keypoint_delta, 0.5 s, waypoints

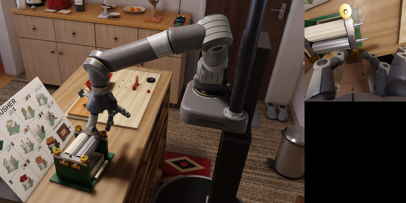R -165 728 936, 1 100 0, 53 0 85, 38, tips 0 -32 176, 30 122 160, 0 29 178, -30 125 157. Base. Camera 877, 2 53 85, 100 -4 0

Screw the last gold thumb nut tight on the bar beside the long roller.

R500500499563499498436499505t500501500i500504496m500500500r500500500 B500500500
